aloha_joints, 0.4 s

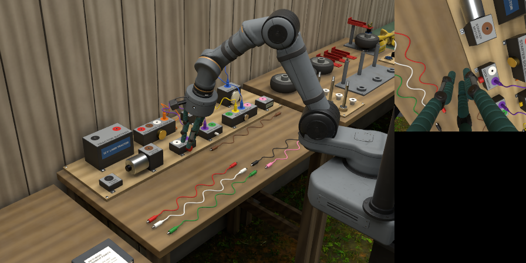R joints -23 -2 21 111 -16 39 87, 578 223 119, 25 6 -97, 89 39 25, 21. Torso joints 722. Base. Camera -401 1159 937, 61 -61 -50, -70 -71 1
[-0.407, -0.040, 0.368, 1.938, -0.273, 0.676, 1.512, 0.16, 0.722, 0.000, 0.000, 0.000]

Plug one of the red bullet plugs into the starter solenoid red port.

[-0.322, -0.134, 0.413, 1.985, 0.377, 0.693, 1.298, 0.16, 0.722, 0.000, 0.000, 0.000]
